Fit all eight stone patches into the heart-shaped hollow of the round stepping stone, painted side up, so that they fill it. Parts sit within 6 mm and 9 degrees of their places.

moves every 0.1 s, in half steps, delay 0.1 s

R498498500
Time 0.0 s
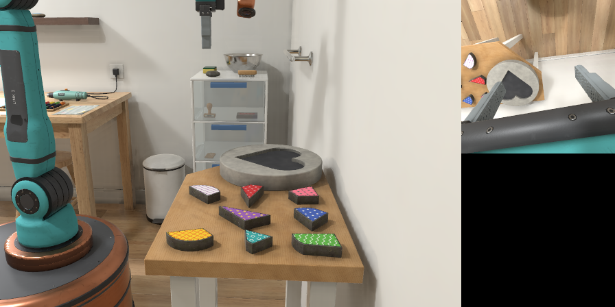C517 R486512517500600500497500600110

E510507
E535523
E567544
E592561
E598565
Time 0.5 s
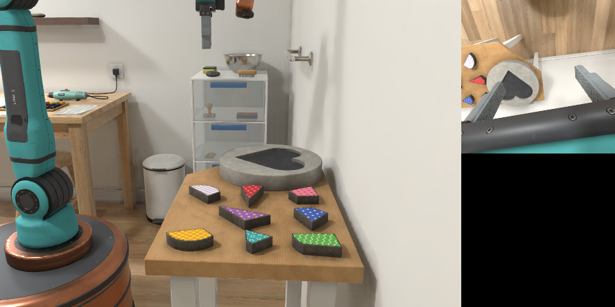C517 R486512516500600500497500600110

E580553
hold
hold
hold
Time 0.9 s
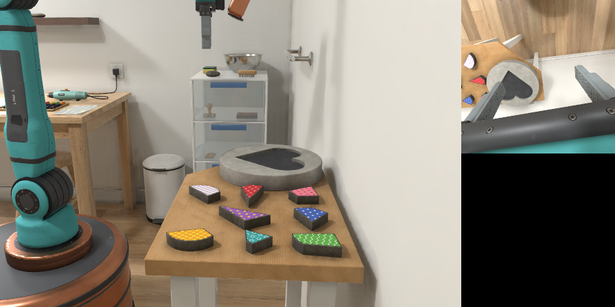C517 R486512516500600500497500600110

hold
hold
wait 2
R498506488500496494469
R499518470500492488500
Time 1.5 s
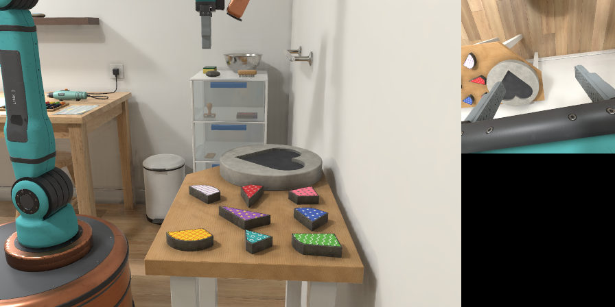C517 R486512516500600500497500600110

R498540436501484478500
R500558408503476470500
R500572386505470462500
R503578376506468458500
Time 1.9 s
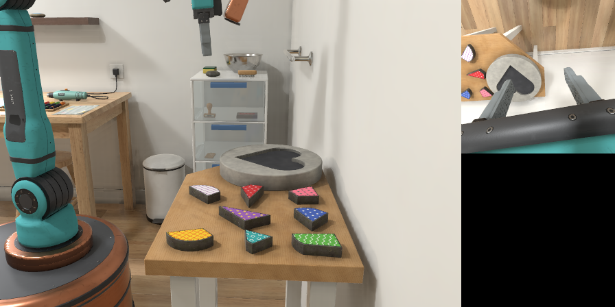C517 R486516510507600501492500600079

R501582373509466457500
R501582374511466457500
R499584374512466460500
R499584376512468460500
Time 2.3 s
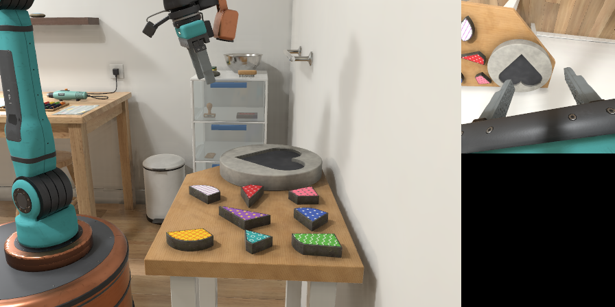C517 R487530491528595509473499596079

R498586378514468461500
R497586379516470461500
R497586381520468463500
R496586384521470466500
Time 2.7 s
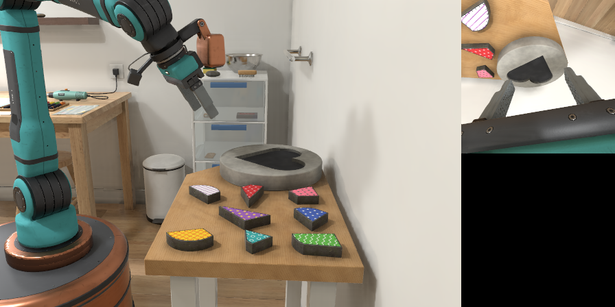C517 R487544470546585524455499589079

R495580395519472467500
R495570410518476473500
R495554435514482481500
R496538456510486487500
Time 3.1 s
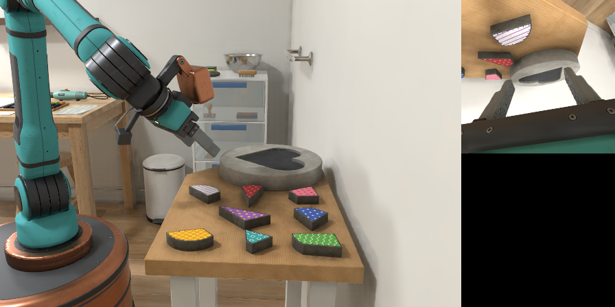C517 R487558451556571542440500580079

R498524477
R496514489503496497500
hold
hold
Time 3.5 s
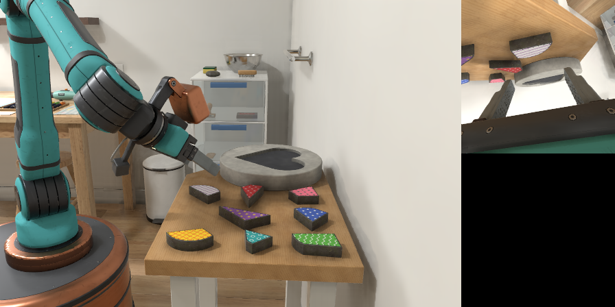C517 R486565443558564551434500575079

hold
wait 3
R497494503
hold
hold
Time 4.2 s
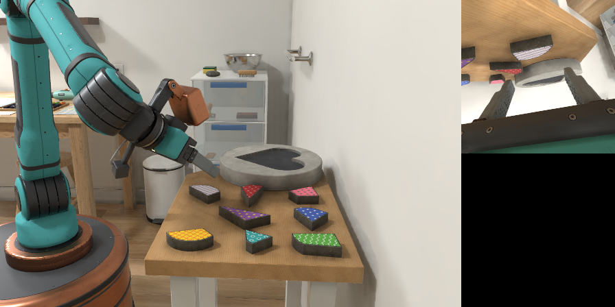C517 R486566443557564551434500575079

hold
hold
R500512503
R500528503
R500546503
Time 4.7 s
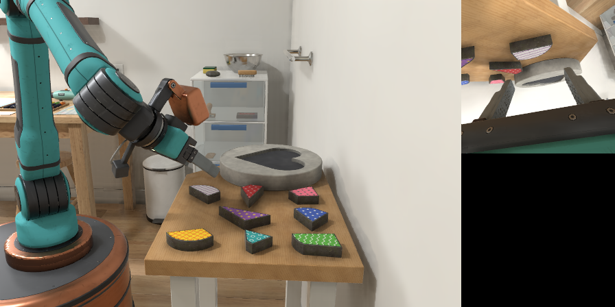C517 R486566443557564551434500575079

R500552503
R500546503
R499536501499500499500
R499522501
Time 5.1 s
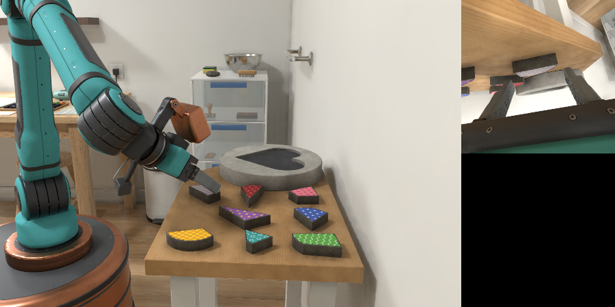C517 R487575443557564551434500575079

R497514503
hold
R499500501500500500483
hold
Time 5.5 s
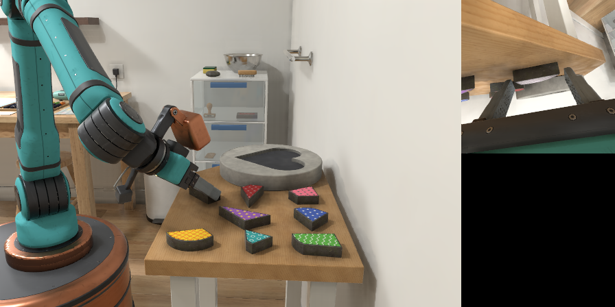C517 R487578444558564551434500575079

hold
hold
hold
R499482501
R502466504499504501500
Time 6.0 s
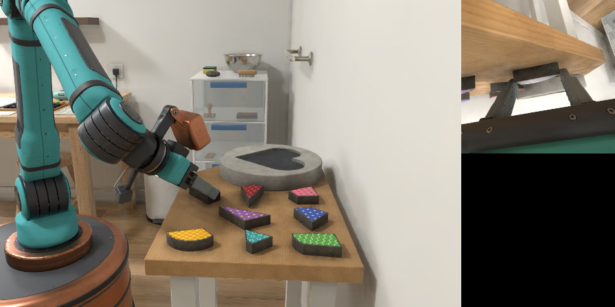C517 R487578443558564551434500575066

R520446510493524507500
R544436520490550515500
R570436532489578519500
R585446539491598516500
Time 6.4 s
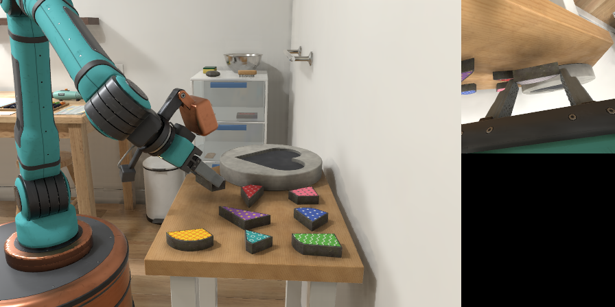C517 R491570445561569540446499584066

R586458539494600510500
R578468536496592505500
R567474533498582502500
R558478529498572500500
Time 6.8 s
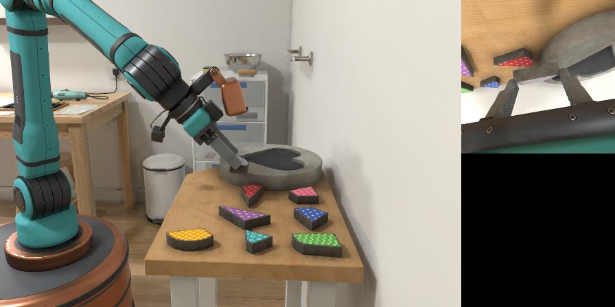C517 R505564451566575502497499600066

R551480527498564500500
R546482524498556498500
R542484523500552498500
R539488523499548496500
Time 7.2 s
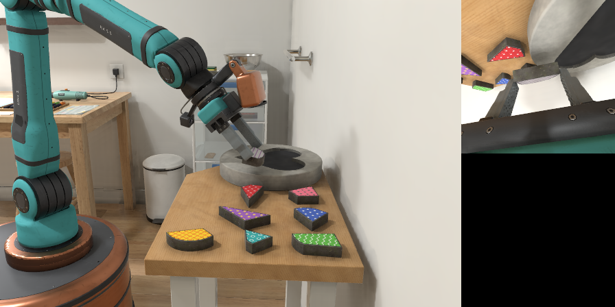C517 R514561455562575478533500594066

R537488522499548498500
R535488523498548496500
R535488522498550497500
R536490522497550495500
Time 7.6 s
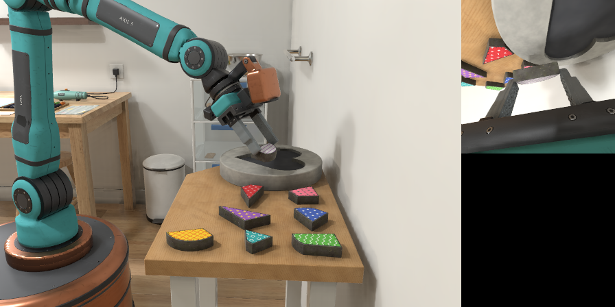C517 R520560458555574462558500582066

R541492524495556496500
R545494527493562495500
R550494529490566493500
R547502528486566491500
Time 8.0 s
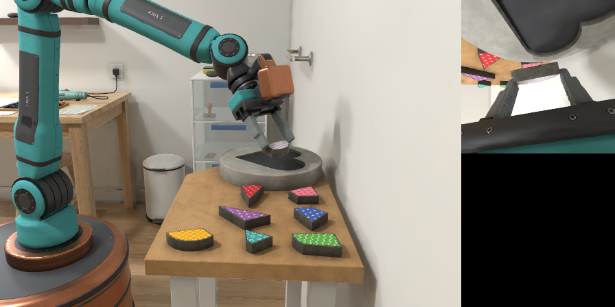C517 R526560462543573447578500563066

R541508525481558489500
R529516518483542493500
R515520511489524495500
R502516505
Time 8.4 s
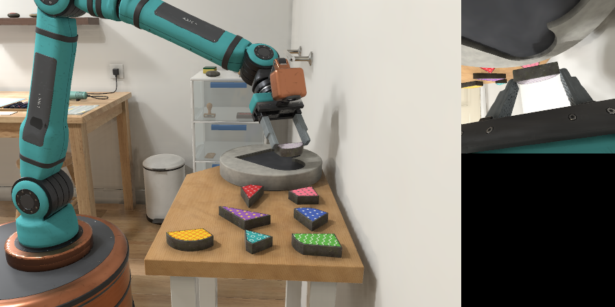C517 R534561466526566429594500534066

R497512501
hold
hold
hold
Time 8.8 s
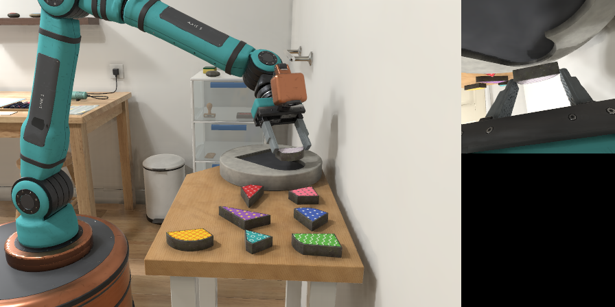C517 R534564466523564427596500530066

hold
R497498501
R496500499
R495504496497500501500
R495508496
R496510499
R497512501
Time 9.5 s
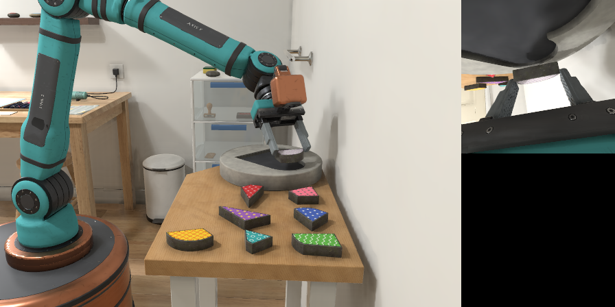C517 R534565466523564426595500530066

R497512501
R499512502
R499512502
R500510500
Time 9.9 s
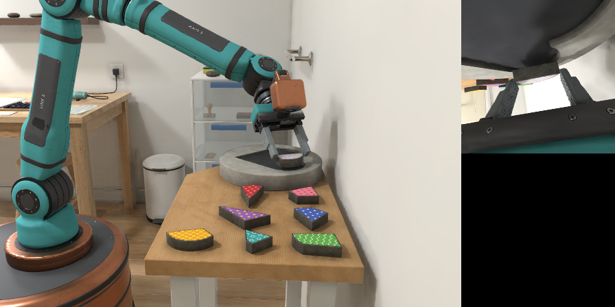C517 R534567465523564426596501530066

R501510498
R501508498
R500506500
R498502499
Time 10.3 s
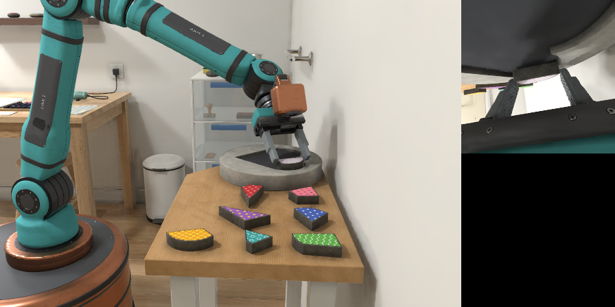C517 R534569465523564426595501530066

hold
hold
R497498501500500500510
R497498501500500500505
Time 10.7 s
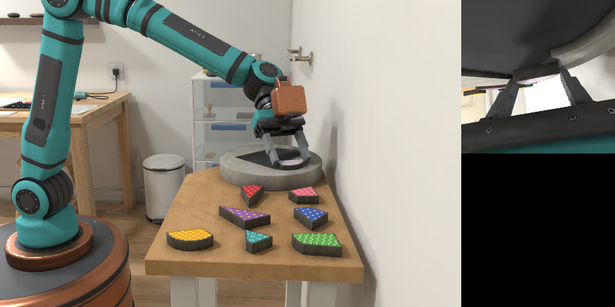C517 R534570465523564426595500530070

hold
hold
R499490502
R499478502
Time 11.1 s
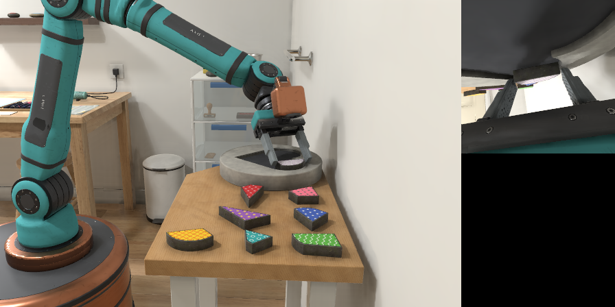C517 R534571465523564426595500530071

R488464492500510500500
R460456467504532501500
R431460437508556500500
R407476412512578501500
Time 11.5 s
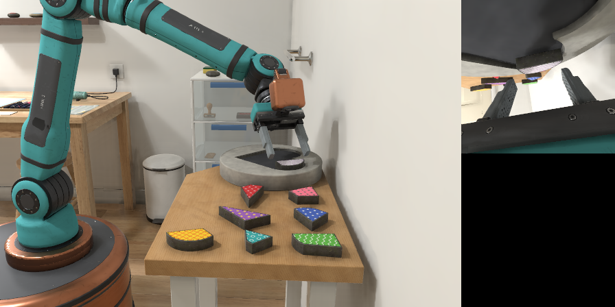C517 R531565462516564425598500521071

R398496408514586500482
R405508415512582499500
R421514434510568499500
R444514454506550499500
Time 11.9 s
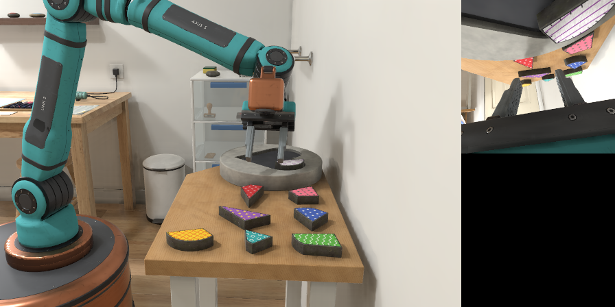C517 R516565448483570431597500476053

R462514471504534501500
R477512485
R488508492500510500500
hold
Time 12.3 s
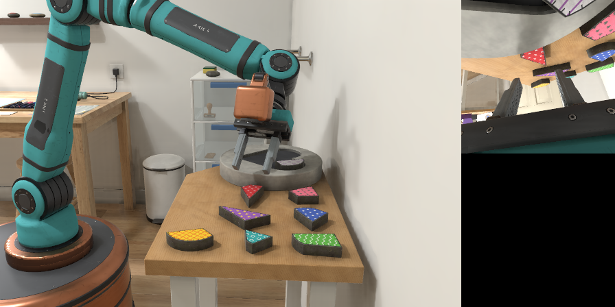C517 R510568442471572437591500458053

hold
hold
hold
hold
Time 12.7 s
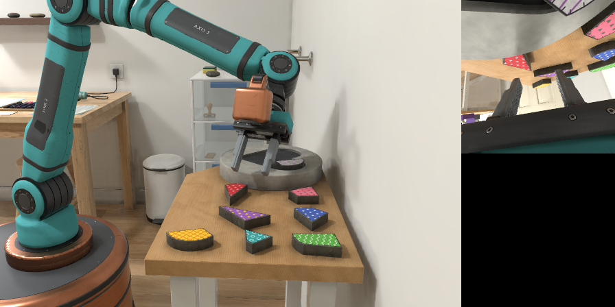C517 R509568442470572437590500457053

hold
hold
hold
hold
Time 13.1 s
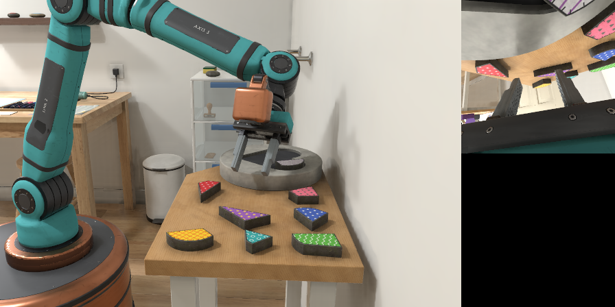C517 R509568442470572437590500457053

R497482499507500497540
R496466495516500492540
R495442489531500485540
R496428487540500481519
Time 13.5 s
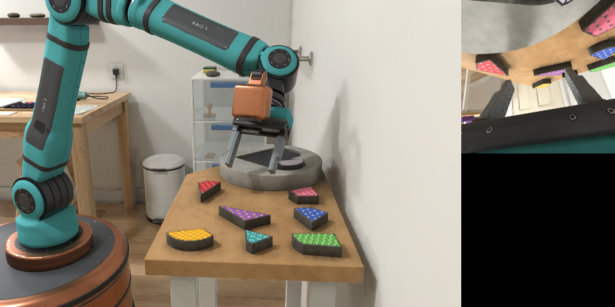C517 R509566442471574440590500457081

R498430487540500481500
R498444492531500485500
R500464496520500491500
R498478496513500494500
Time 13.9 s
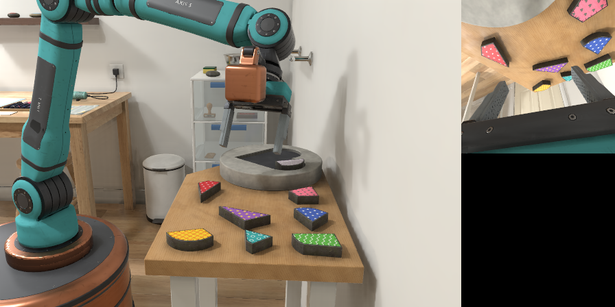C517 R509555440480589458590500457100

R497488499
hold
hold
hold
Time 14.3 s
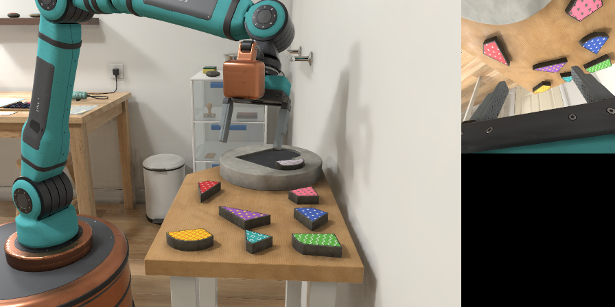C517 R509553439481591462590501457100

hold
R486504507495502503460
R468512515489504505460
R437530530477506511463
R412544543468506516500
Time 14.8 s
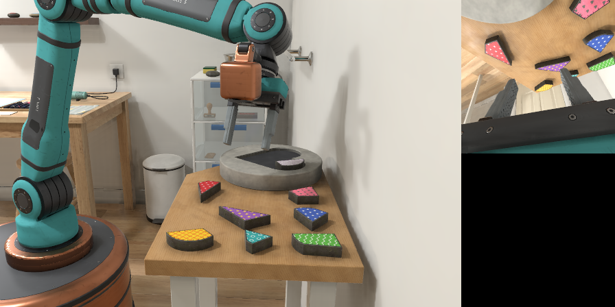C517 R506555440479589459590501456057

R401554547464506518500
R407552543466506517500
R429544533475504513500
R451532524482504509500
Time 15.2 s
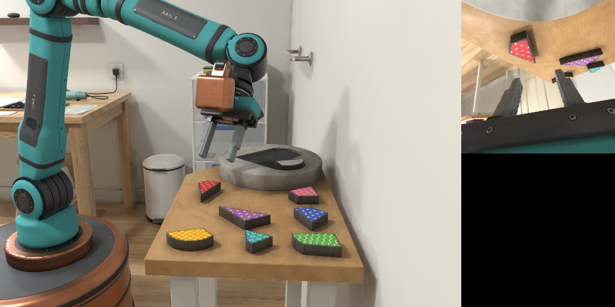C517 R493563446471579446588500453052

R472522515489502506500
R482512510
R491506505
hold
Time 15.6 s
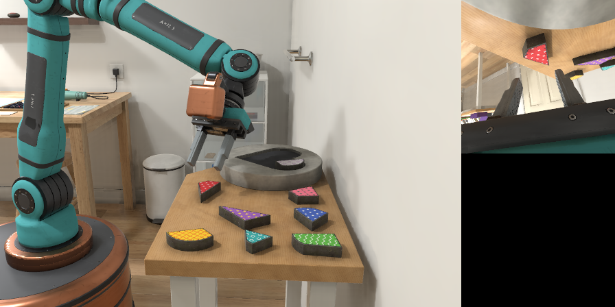C517 R487568449467572439588500452052

hold
hold
R499508498
R501520497
R503536496
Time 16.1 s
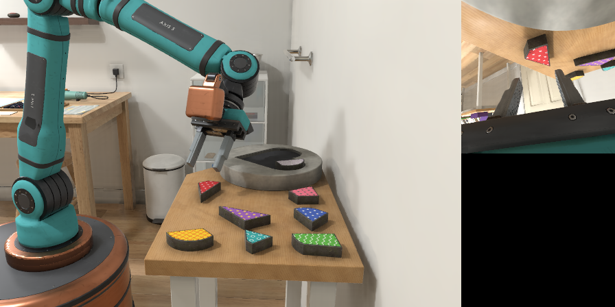C517 R486568449467572440587500452052

R503542496
R502538499
R500528500
R498518501498500501500
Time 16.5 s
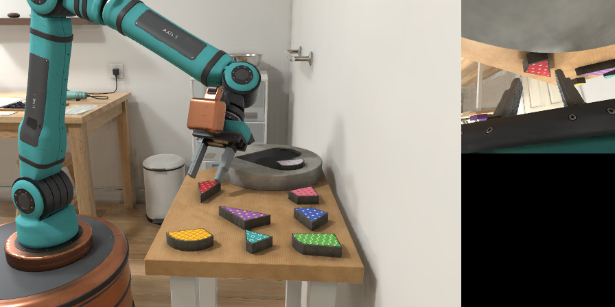C517 R487574449466572440587500451052

R497510502
hold
R498500501500500500483
hold
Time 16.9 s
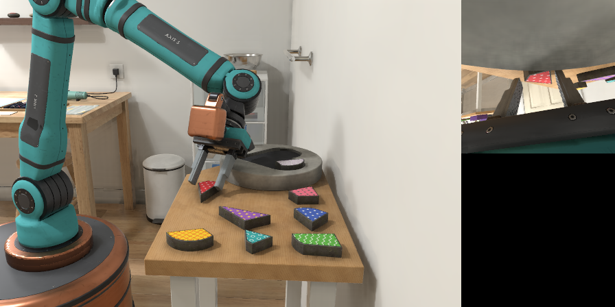C517 R487578449466572439587500451052

hold
hold
R499494503
R499484503
R499468503500496500500
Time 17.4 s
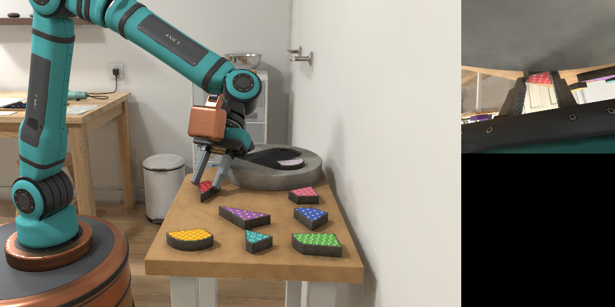C517 R487578448466572439587500451040

R507446508500478500500
R517434514502454499500
R530436523501424497500
R538446532501402497500
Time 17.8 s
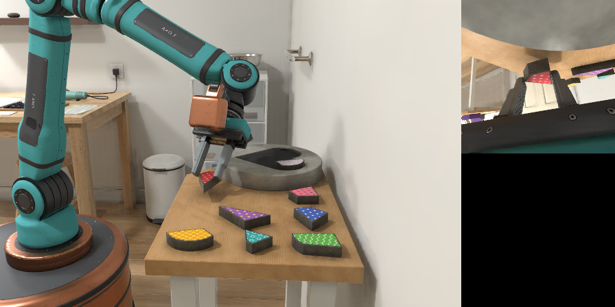C517 R488573449469572438590501457040

R545460538501390497500
R545468543502386498500
R544474542500392498500
R540478543500400498500
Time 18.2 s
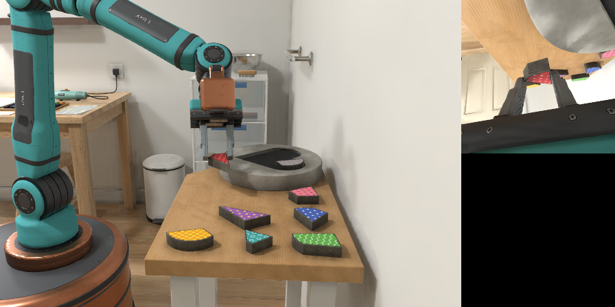C517 R495564454510573433599501516040

R534480538499412497500
R529486537501422498500
R524486533501432498500
R520490529501438498500
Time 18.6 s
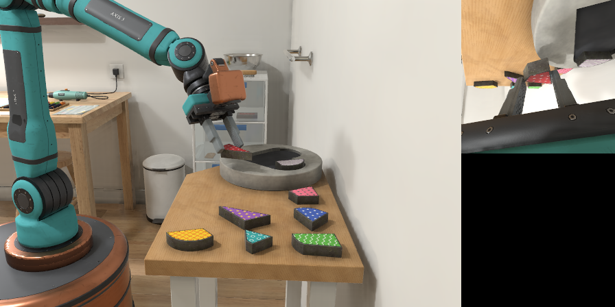C517 R501562461543573447577501564040

R518490527500442497500
R516490526500446497500
R518490526500448497500
R516492528502446499500
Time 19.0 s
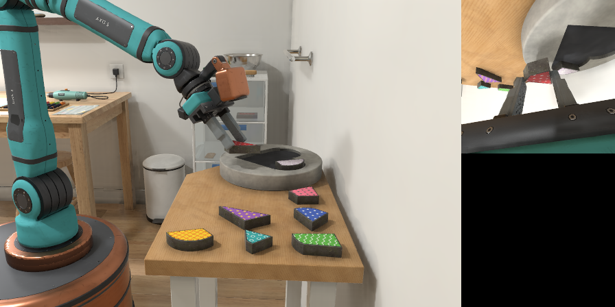C517 R505561465558573465551501586040

R517494529502442499500
R517494532502438499500
R520492536501430497500
R519492541502422498500
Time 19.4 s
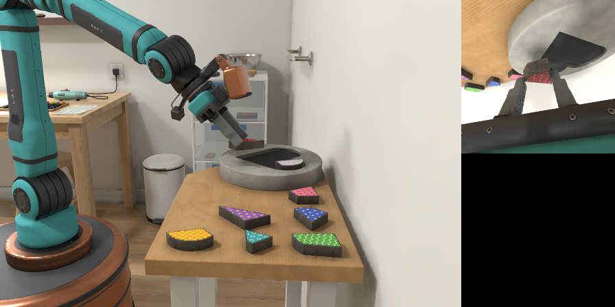C517 R507560470566573485522500598040

R520494546501410496500
R521500552502402498500
R519506548502406496500
R514512541502420499500
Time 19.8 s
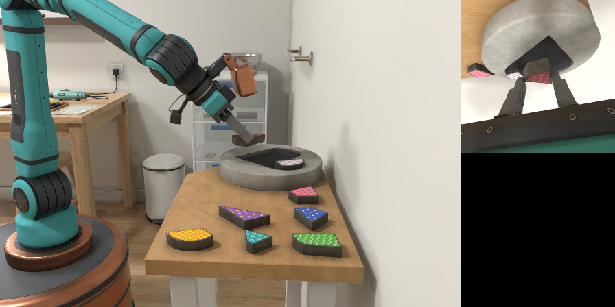C517 R510559476567573512482501598040

R506518526503446499500
R501520514503470499500
R497518508
R498514503
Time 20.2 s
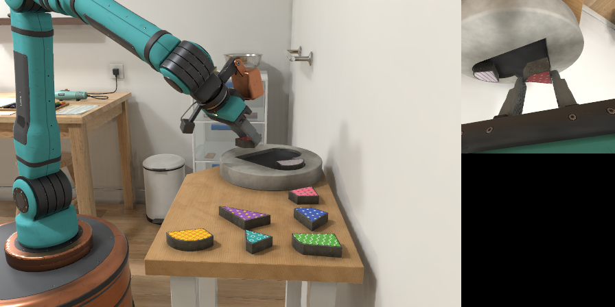C517 R513562482556572540442500581040

hold
hold
hold
hold
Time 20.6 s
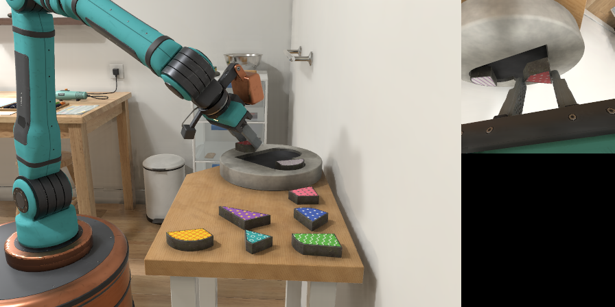C517 R513565482556572542440500580040

R499498502
R503502502
R506506502500500497500
R505508504
R502510501
R499510502
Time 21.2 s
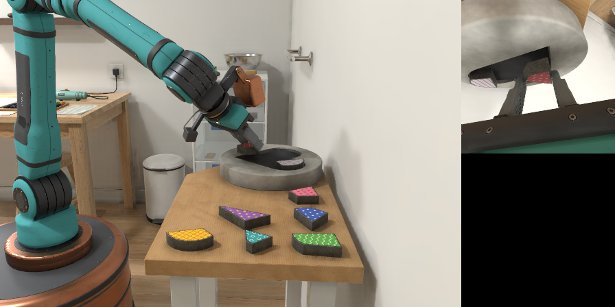C517 R514566482556572542440500580040

R499512502
R499512502
R499512502
R496510502
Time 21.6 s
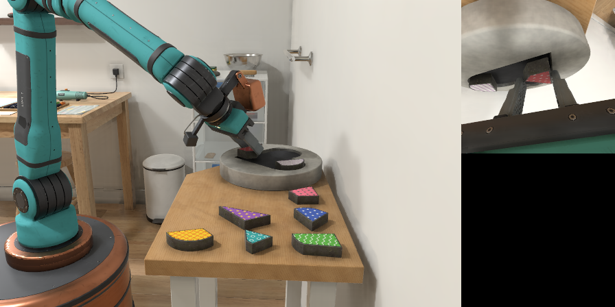C517 R514568482556571541440500580040

R493508502
R492506501
R493506502
R496504502
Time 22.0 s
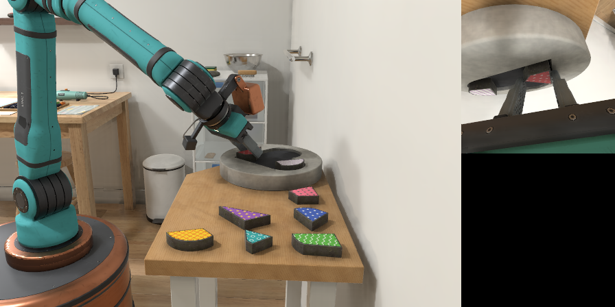C517 R513570482557571541440500580040

hold
hold
R499500502500500500510
R499500502500500500505
